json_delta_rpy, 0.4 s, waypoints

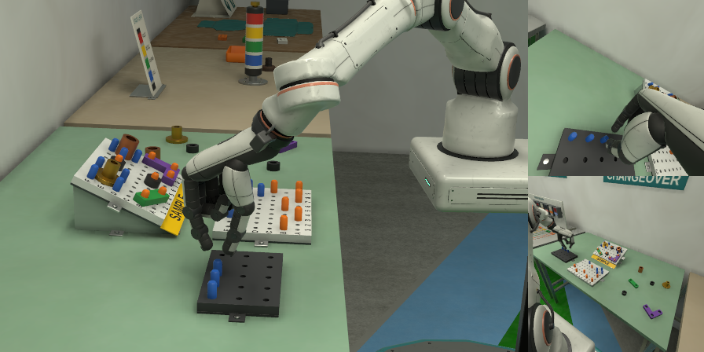R 609 530 73, -1 -2 -100, 87 -49 0, 7, tips 21 46 176, 22 86 178, 9 62 105, -14 57 94, -30 56 85. Camera 595 1799 591, -4 -95 -31, -100 3 3

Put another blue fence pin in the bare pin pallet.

{"arm": {"position": {"x": 0.0, "y": 2.2, "z": -18.7}, "rotation": {"roll": 0.6, "pitch": -0.4, "yaw": 0.4}, "thumb": {"thumb_x": 0.0, "thumb_y": 1.0, "thumb_z": 0.0}, "index": {"index_x": -0.2, "index_y": -1.2, "index_z": 0.1}, "middle": {"middle_x": -0.4, "middle_y": 0.1, "middle_z": -0.3}, "ring": {"ring_x": 0.3, "ring_y": -0.5, "ring_z": -0.5}, "little": {"little_x": 0.2, "little_y": 0.0, "little_z": -0.1}}}
